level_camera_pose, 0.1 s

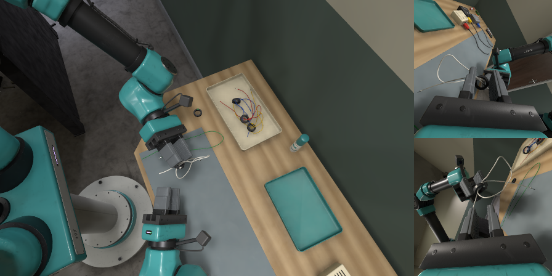R -100 557 81, 4 -8 100, 55 83 4, 21. L -70 519 158, 54 19 -82, -59 -62 -52, 28. Camera 686, -1 93 37, 100 1 0
R475639270504492600555583504021 L482630289554519418441438448028

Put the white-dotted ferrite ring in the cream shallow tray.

L482630289554519418441438448001
